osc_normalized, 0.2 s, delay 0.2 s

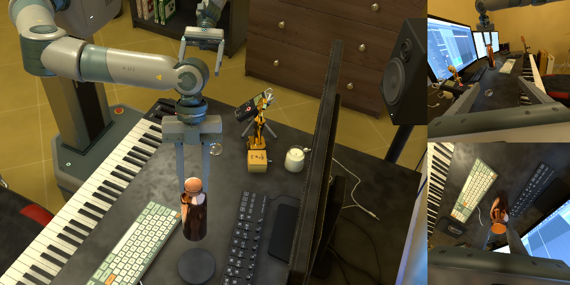R 783 -532 260, 21 -37 -90, 87 49 0, 42. L 544 -70 184, 33 -92 -21, -94 -34 0, 110. Camera 1095 -1058 1087, -30 60 -74, 89 46 1

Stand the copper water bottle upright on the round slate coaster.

[0.034, -0.052, -0.061, 0.000, 0.000, 0.000, 0.50, 0.000, 0.000, 0.000, 0.000, 0.000, 0.000, -0.72]
